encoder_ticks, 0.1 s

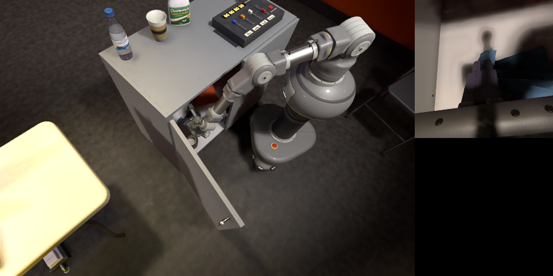R joints -17 96 9 54 -98 42 -40, 686 117 529, 60 -41 -69, -62 -78 -7, 2. Torso joints 40. Camera 585 684 1536, -3 -42 -90, -100 -3 5
1853,3138,2149,2662,929,2521,1597,2,40

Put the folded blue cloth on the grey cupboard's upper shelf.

1868,3210,2190,2529,973,2463,1487,4,40
